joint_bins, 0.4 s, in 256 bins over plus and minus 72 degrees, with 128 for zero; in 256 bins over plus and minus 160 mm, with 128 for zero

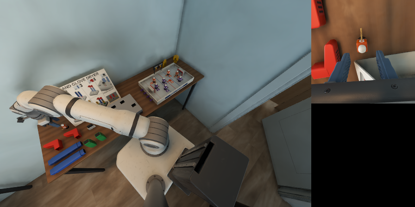R joints -29 67 55 0 59 -44, 687 347 879, 0 -1 -100, 96 -28 0, 45. Torso joints 567. Base. Head -49 58. Camera -31 98 1584, 35 -40 -85, -76 -65 0

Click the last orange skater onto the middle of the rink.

128 132 128 128 124 128 105 128 128 128 128 128 128
